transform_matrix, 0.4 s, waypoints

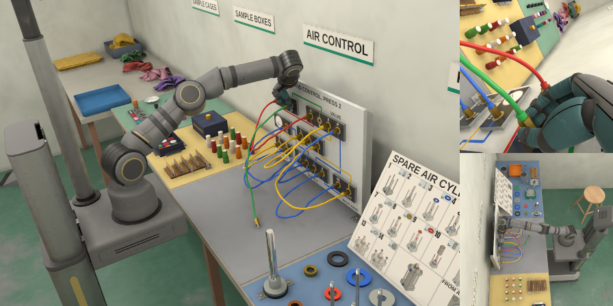R 640 72 280, 31 1 -95, -1 100 0, 12, tips 14 29 104, 19 53 105, 5 53 105. Base. Camera -88 -1128 881, 34 81 -48, 89 -44 -12
matrix: -0.952 -0.010 0.306 0.640 -0.009 1.000 0.006 0.072 -0.306 0.003 -0.952 0.280; gripper: 0.012; thumb: 0.014 0.029 0.104; index: 0.019 0.053 0.105; middle: 0.005 0.053 0.105
base: 0.000 0.000 0.000

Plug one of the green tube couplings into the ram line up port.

matrix: -0.861 -0.014 0.508 0.636 -0.040 0.998 -0.041 0.073 -0.506 -0.056 -0.861 0.280; gripper: 0.024; thumb: 0.013 0.021 0.104; index: 0.018 0.058 0.105; middle: 0.004 0.058 0.105
